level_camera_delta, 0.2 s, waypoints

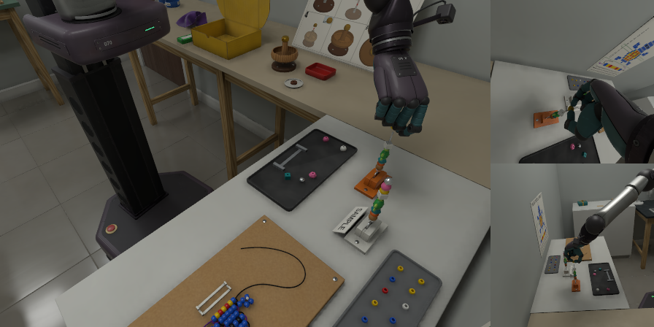R 261 328 432, 0 100 0, 14 0 -99, 3, tips 18 33 107, 19 57 109, 7 45 63, -10 43 56, -22 42 51. Camera 477, -3 68 73, 100 4 0

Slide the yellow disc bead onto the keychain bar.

R501507500500500500497t500505497i501494497m500500500r500500500l500500500
